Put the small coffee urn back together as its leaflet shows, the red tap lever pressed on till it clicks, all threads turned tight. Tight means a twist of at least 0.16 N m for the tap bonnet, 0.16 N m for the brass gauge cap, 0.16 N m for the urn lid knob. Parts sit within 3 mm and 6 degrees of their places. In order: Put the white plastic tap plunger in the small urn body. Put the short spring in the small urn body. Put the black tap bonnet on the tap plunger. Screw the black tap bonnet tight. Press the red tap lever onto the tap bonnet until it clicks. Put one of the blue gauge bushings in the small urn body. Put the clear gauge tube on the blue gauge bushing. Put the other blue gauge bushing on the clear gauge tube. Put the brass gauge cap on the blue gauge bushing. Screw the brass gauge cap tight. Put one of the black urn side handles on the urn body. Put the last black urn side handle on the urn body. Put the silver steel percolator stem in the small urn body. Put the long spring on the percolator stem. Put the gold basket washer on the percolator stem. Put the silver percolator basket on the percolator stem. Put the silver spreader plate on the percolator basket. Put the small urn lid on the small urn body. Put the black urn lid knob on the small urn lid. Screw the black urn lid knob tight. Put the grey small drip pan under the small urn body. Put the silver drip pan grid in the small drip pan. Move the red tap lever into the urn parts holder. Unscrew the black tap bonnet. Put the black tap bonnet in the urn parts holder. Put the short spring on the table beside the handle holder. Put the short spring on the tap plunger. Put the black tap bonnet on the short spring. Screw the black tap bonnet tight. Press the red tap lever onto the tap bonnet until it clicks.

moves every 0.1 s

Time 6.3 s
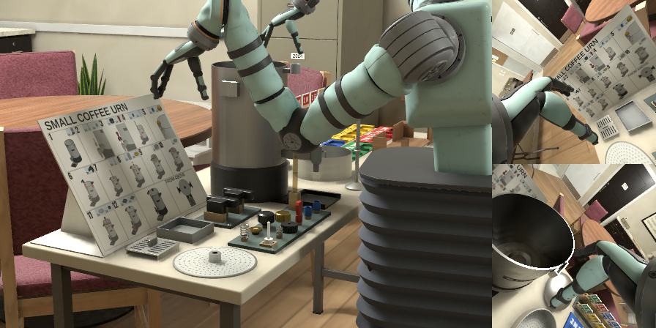C514 R523546748500600500405500531081t513490603i518589604m503590605e615506768 L468557633500600500595500469081t513510603i518411604m503410605e528574624

R501498499 L501498499
R501494498 L501495498e498498495
R502487498e499495501 L502487498e497491490
R502479498e499491501 L502478498501500501500e497483486
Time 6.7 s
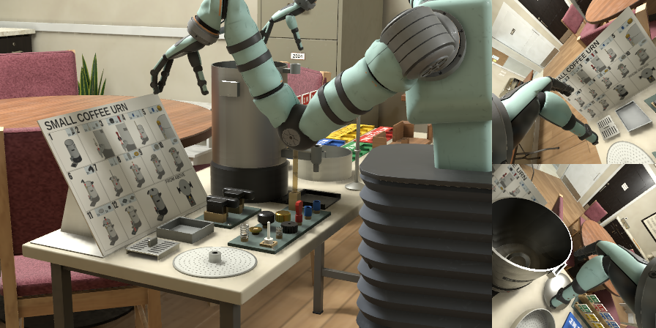C514 R523542748500600500405500531081t513490603i518589604m503590605e615505768 L468553633500600500595500469081t513510603i518411604m503410605e527572622

R502475498501500501500e498488501 L502474498e496479483
R501475498e497487501 L502476498500500500500e496479483
R500480499500500500500e496488501 L500480498e494482477
R499487499e496491501 L499488499e492487468
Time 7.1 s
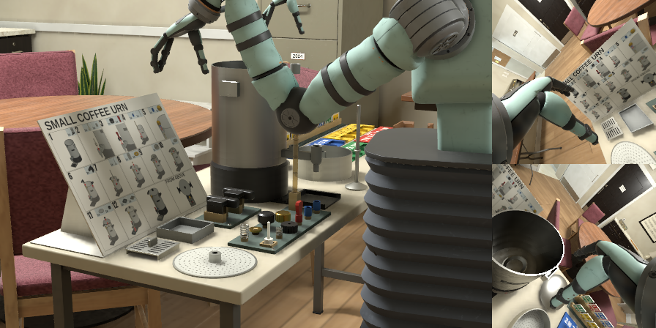C514 R524533748499600500405499531081t513490603i518589604m503590605e615498768 L468543633499600500595501469081t513510603i518411604m503410605e526562615

R499495499500500499500e496498501 Le495495478
hold
R500499499
hold
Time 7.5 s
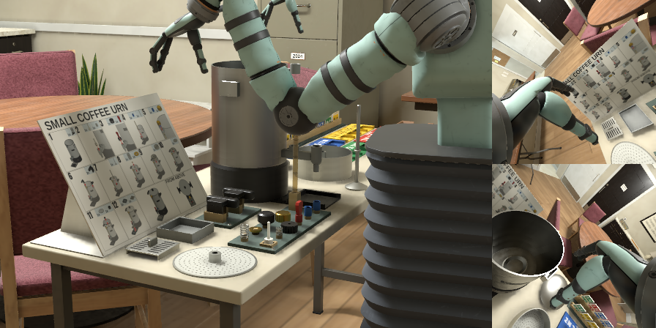C514 R523533748500600500405500531081t513490603i518589604m503590605e614498769 L468544633500600500595500469081t513510603i518411604m503410605e525561610

hold
B499499499
L501498498 B495493496
B489482490
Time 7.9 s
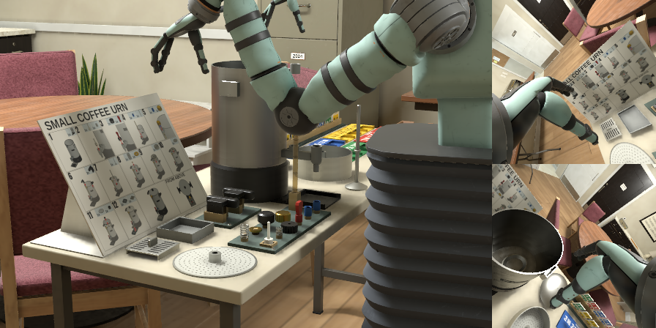C514 R525533749501600500405501532081t513490603i518589604m503590605e616498769 L469544635500600501595500468081t513510603i518411604m503410605e526561612

L504496501500500500500 B481471483
B474462477
L509494506 B470456473
B468452471
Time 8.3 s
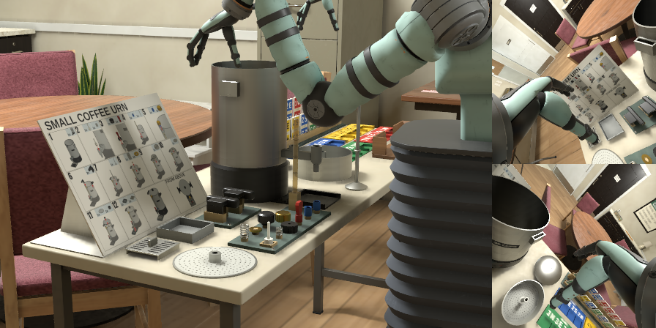C514 R553533769500600500408500539081t513490603i518589604m503590605e641497780 L488543659500600500592500461081t513510603i518411604m503410605e541561630

B467451471
B469454473
B473460476
B478467480
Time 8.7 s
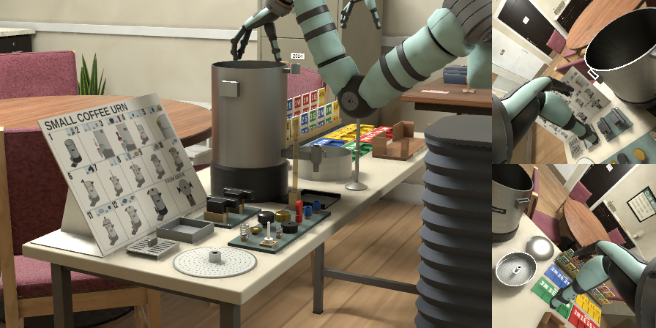C514 R582533787500600500411500546081t513490603i518589604m503590605e671498791 L509543683500600500589500454081t513510603i518411604m503410605e559561649

B485477486
B492489493
hold
hold
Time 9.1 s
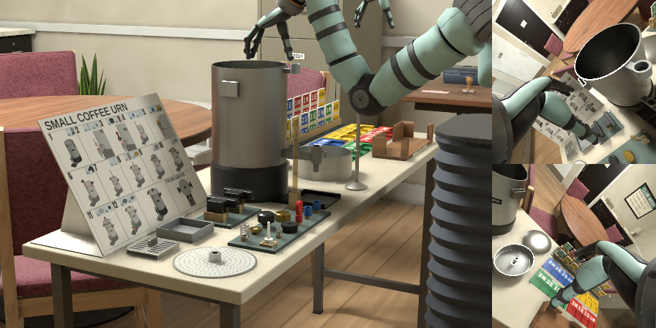C514 R589533790500600500412500548081t513490603i518589604m503590605e681498794 L513543687500600500588500452081t513510603i518411604m503410605e565561654

hold
hold
hold
hold
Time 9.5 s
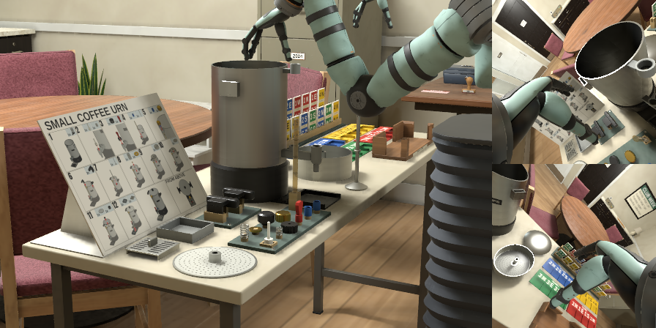C514 R589533791500600500412500548081t513490603i518589604m503590605e682498794 L513543688500600500588500452081t513510603i518411604m503410605e566561655

hold
hold
hold
Lm500502500
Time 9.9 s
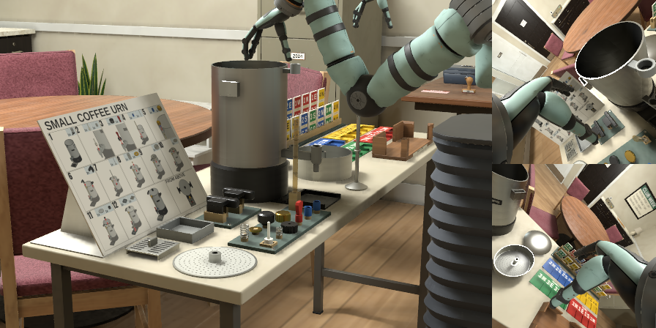C514 R588533790500600500412500548081t513490603i518589604m503590605e681498794 L513544687500600500588500452081t513510603i518411604m503410605e565561655

L502498499i498500500m500517498
Li496500500m500540486
Li496500500m501548466
Li497500500m502534461
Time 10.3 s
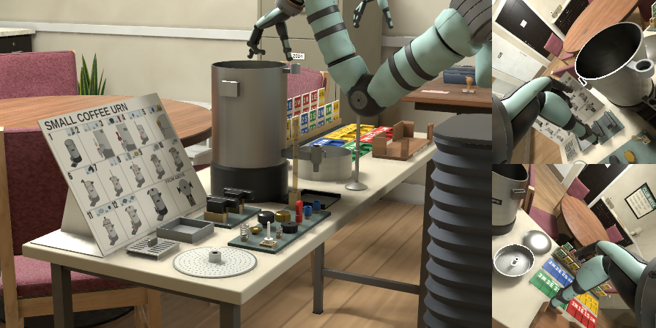C514 R589533790500600500412500548081t513490603i518589604m503590605e682498794 L513543687500600500588500452064t513510603i514411604m504457583e566561655

Lm502514471
Lm501503487
hold
Lt500499500i500501500
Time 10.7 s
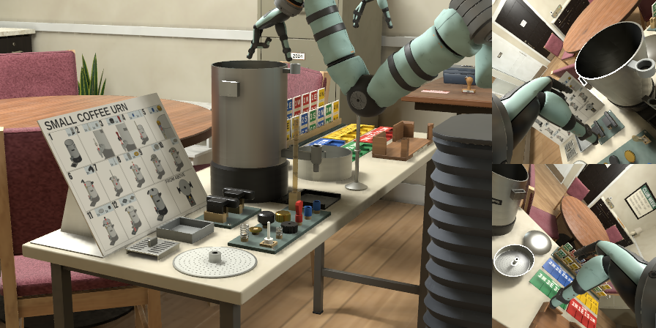C514 R588533790500600500412500548081t513490603i518589604m503590605e682498794 L513544687500600500588500452061t513510603i513411604m505463563e565561655

R497505494500498500500 L501506492t500494501i500506501
R490513487500494500500 L500517483500501500500t500491499i500511497
R483522480500491500500 L499527473500502500500t500488494i500515489e496523456
R478529475501489500500 L499535466500502500500t500487488i500513487e493526434
